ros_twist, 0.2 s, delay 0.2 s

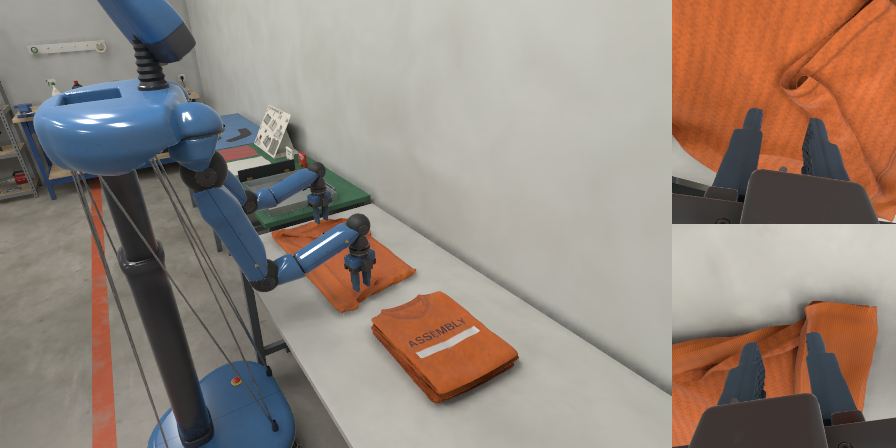R 496 -258 83, 2 0 -100, -99 -15 -2, 34. L 592 239 89, 2 -1 -100, -99 -16 -2, 33. Base. Camera -70 -1230 902, 40 79 -46, 88 -47 -5

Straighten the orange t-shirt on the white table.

right_twist: {linear: {x: 0.069, y: 0.018, z: 0.005}, angular: {x: -0.08, y: -0.09, z: 0.58}}
right_gripper: {position: 0.038}
left_twist: {linear: {x: 0.045, y: 0.008, z: 0.001}, angular: {x: -0.20, y: -0.24, z: 0.65}}
left_gripper: {position: 0.035}
cmd_vel: {linear: {x: 0.000, y: 0.000}, angular: {z: 0.00}}
